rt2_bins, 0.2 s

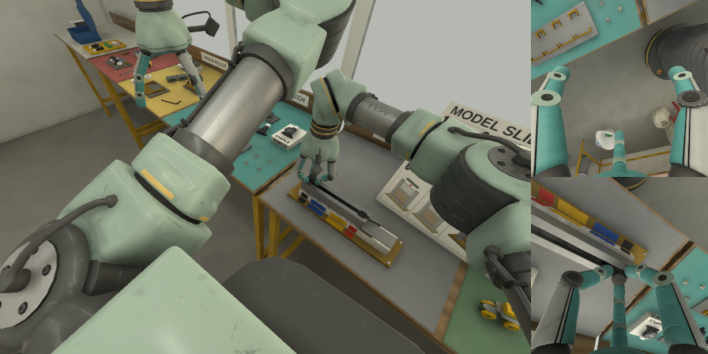R 492 194 886, 0 0 -100, 12 99 0, 21, tips 0 -19 146, 16 9 146, -17 9 146. L 340 471 1102, 0 0 -100, 0 -100 0, 142, tips 0 82 147, 71 -41 147, -71 -41 147. Base. Camera 90 51 1326, 54 41 -73, 61 -80 0

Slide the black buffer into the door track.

0 128 128 128 128 128 128 201 128 125 128 131 129 128 126 129 128 128 128 128 128 128 128 0 128 128 128 128 128 128 128 128 128 128 128 128
